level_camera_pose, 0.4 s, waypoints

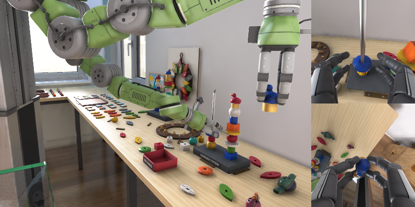R 232 84 456, 0 100 0, -42 0 -91, 17, tips 19 -15 144, 18 18 145, -18 13 144, -18 -17 145. L 230 310 917, 71 50 49, 57 1 -82, 65, tips 18 41 147, 18 -40 147, -18 -41 147, -18 41 147. Base. Camera 1191, 0 22 98, 100 -1 0
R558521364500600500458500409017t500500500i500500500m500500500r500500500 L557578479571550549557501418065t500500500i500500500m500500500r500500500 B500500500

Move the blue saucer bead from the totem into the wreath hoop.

R558521364500600500458500409002t500506497i499482492m499495498r499514494 L561579482571550549556500417043t500491499i500509499m500510499r500491499
